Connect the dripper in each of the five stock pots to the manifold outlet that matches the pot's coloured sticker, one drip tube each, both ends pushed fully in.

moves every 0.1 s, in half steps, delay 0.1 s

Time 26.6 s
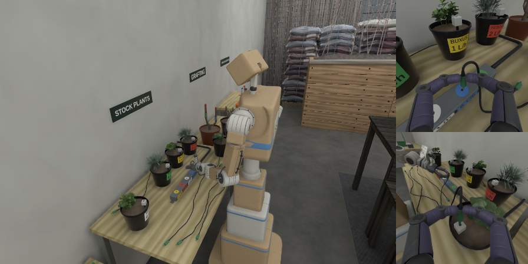C525 R549691660418536456452498588006t500486630i500508631e640648652 L475721592456541580588499548006t500514631i500491631e529674487

hold
hold
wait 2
R502496496499500503500
R503496493496500508500 L501498497
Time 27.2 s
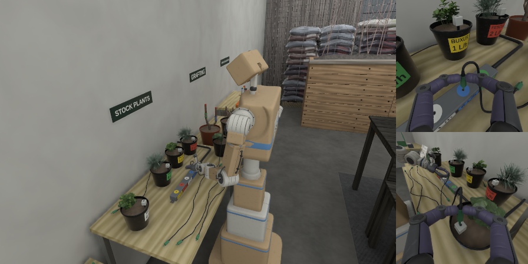C525 R549691660418536456452498588006t500486630i500508631e640648651 L475721592456541580588500548006t500514631i500491631e529674487

R503496491491500515500
R503494491487500523500
R505494489484498527500
R505494489485498529500e486502514
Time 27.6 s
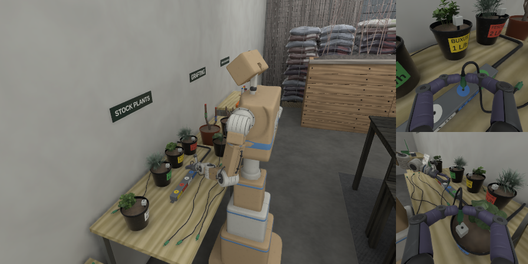C525 R549690659415525454452499588006t500486630i500508631e639649651 L475721592456541580588499548006t500514631i500491631e529674487

R503494491485500529500e486496519
R505494489485500524500
R505494489487500520500
R503496493493500512500
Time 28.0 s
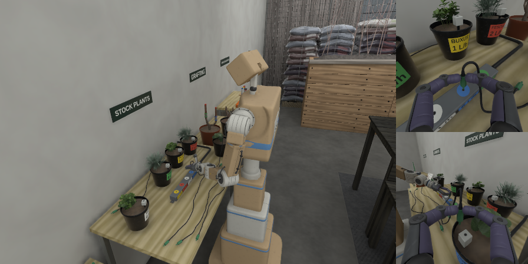C525 R550689657412501452452499588006t500486630i500508631e635650655 L475721592456541580588500548006t500514631i500491631e529674487

hold
hold
hold
R498506504499500503500
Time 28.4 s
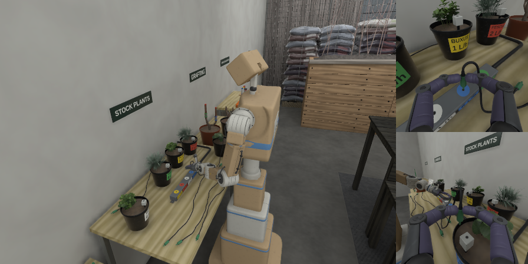C525 R550689657412497452452499588006t500486630i500508631e634650655 L475721592456541580588499548006t500514631i500491631e529674487

R496516512498500504500
R494520516498500504500
R497518517
R499516510
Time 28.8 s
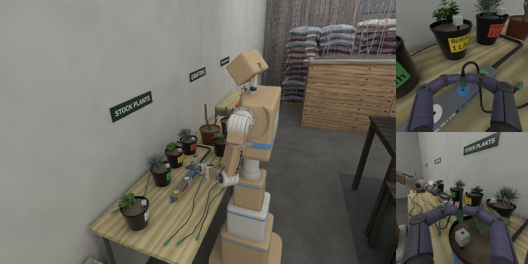C525 R549692660412494452452499588006t500486630i500508631e629650660 L475721592456541580588499548006t500514631i500491631e529674487

R501512502
R501510497
R501508497
R501508497
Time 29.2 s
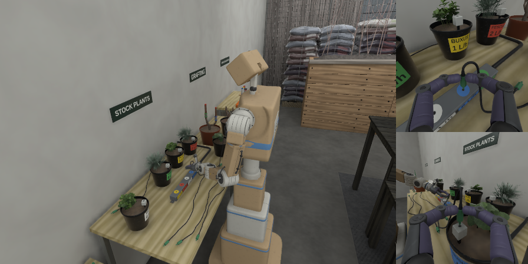C525 R549696661412494452452499588006t500486630i500508631e625649663 L475721592456541580588499548006t500514631i500491631e529674487

R501506497
R502504496t500508495
Rt500509494i500485491
Rt500511493i500483489
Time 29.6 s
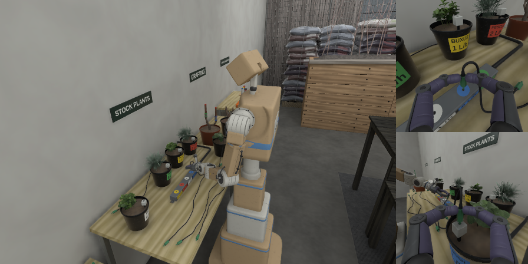C525 R549697661412494452452499588006t500486630i500508631e623649664 L475721592456541580588499548006t500514631i500491631e529674487

Rt500512492i500481487
Rt500514491i500478484
R501508497t500515490i500477483
R502516496
R503518498
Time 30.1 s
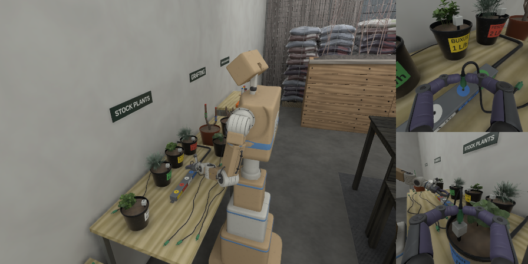C525 R549698661412494452452499588006t500486630i500508631e622650664 L475721592456541580588500548006t500514631i500491631e529674487

R505520497
R503512498
hold
hold
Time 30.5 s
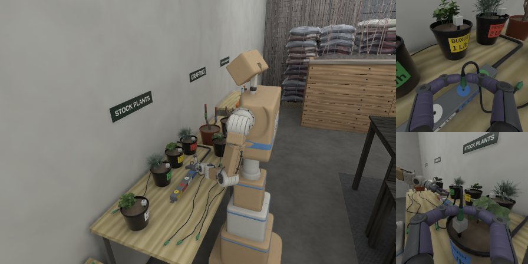C525 R548699661413493452452499588005t500487630i500509632e620650665 L474721592456541580588499548006t500514631i500491631e529674487

hold
hold
R504502495
R498496497
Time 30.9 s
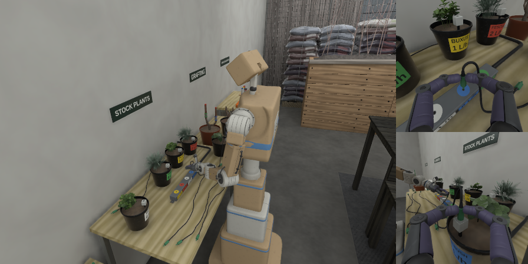C525 R548699661413493452452498588005t500487630i500509632e620650665 L475721591456541580588499548006t500514631i500491631e529674487

R499492496
hold
hold
hold
